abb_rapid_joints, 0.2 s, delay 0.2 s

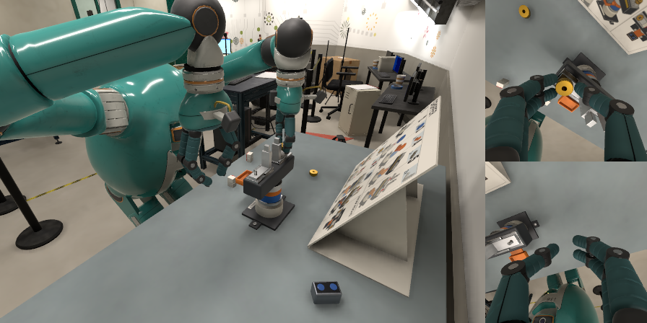R joints 127 91 -74 110 -66 103 -13, 440 -296 202, 0 0 -100, -45 -89 0, 19, tips 0 -19 145, 12 17 147, -12 18 147. L joints 134 26 -77 66 -73 100 6, 509 -71 172, -1 4 -100, 43 -90 -4, 23, tips 0 20 144, 12 -20 147, -12 -20 146. Torso joints 392. Base. Camera 652 -601 433, -38 78 -50, 90 43 -2
T_ROB_R: MoveAbsJ [127.0,90.9,-74.3,109.5,-65.8,103.1,-13.4], vmax, fine, tool0;
T_ROB_R: g_MoveTo 19.0;
T_ROB_R: Set_thumb [0.0,-18.7,145.3];
T_ROB_R: Set_index [11.5,17.2,146.7];
T_ROB_R: Set_middle [-11.5,17.5,146.9];
T_ROB_L: MoveAbsJ [134.1,26.4,-76.8,66.1,-72.5,100.0,6.0], vmax, fine, tool0;
T_ROB_L: g_MoveTo 23.1;
T_ROB_L: Set_thumb [0.0,20.3,144.2];
T_ROB_L: Set_index [11.5,-19.8,146.5];
T_ROB_L: Set_middle [-11.5,-19.9,146.3];
Set_torso [391.6];
Set_base [0.0,0.0,0.0];

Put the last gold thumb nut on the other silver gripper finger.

T_ROB_R: MoveAbsJ [126.3,78.9,-73.5,100.2,-68.7,103.1,-22.2], vmax, fine, tool0;
T_ROB_R: g_MoveTo 29.0;
T_ROB_R: Set_thumb [0.0,-25.2,145.3];
T_ROB_R: Set_index [11.5,24.2,146.7];
T_ROB_R: Set_middle [-11.5,24.0,146.9];
T_ROB_L: MoveAbsJ [133.3,39.3,-75.6,80.9,-70.1,100.4,11.2], vmax, fine, tool0;
T_ROB_L: g_MoveTo 24.4;
T_ROB_L: Set_thumb [0.0,21.0,144.7];
T_ROB_L: Set_index [11.5,-20.2,146.5];
T_ROB_L: Set_middle [-11.5,-20.9,146.4];
